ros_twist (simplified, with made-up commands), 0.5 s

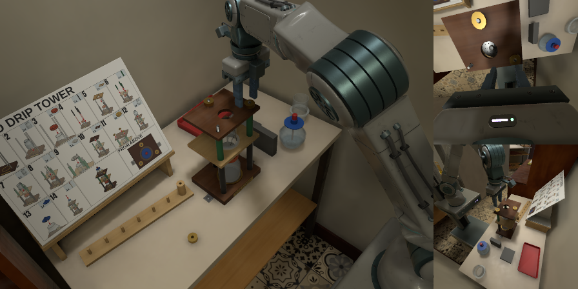R 559 -33 316, -1 2 -100, -4 -100 -2, 40. Camera 88 473 844, 54 -46 -70, -69 -72 -7

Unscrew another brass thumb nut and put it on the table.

twist: {linear: {x: 0.017, y: -0.034, z: -0.006}, angular: {x: 0.00, y: 0.01, z: -0.26}}
gripper: {position: 0.040}
